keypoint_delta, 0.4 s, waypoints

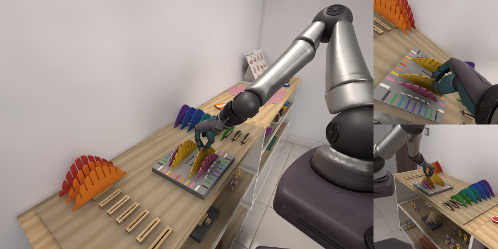R 43 405 564, -10 99 5, -79 -11 61, 0, tips 15 40 123, 23 52 125, 6 53 125, -10 43 56, -22 42 51. Base. Camera 524, -2 48 88, 100 5 0

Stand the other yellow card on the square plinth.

R500511500500500498500500498t502515494i498492497m500493496r500500500l501500501 B500500500
